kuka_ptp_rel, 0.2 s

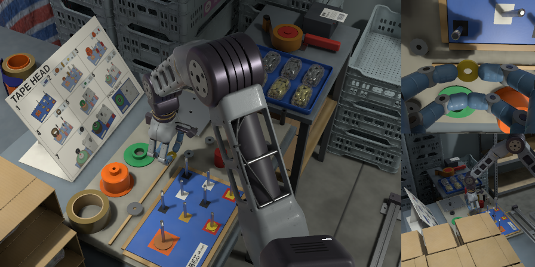R joints 35 32 106 0 42 -128, 756 -308 103, 1 0 -100, -5 100 0, 20, tips 18 -18 131, 18 18 130, -18 5 130, -18 -7 130. Torso joints 334. Base. Camera 232 489 1169, 32 -61 -72, -89 -46 0

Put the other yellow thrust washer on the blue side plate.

PTP_REL {A1 2.97, A2 -5.18, A3 5.30, A4 0.35, A5 -0.10, A6 -5.12}
GRIP(5.2)
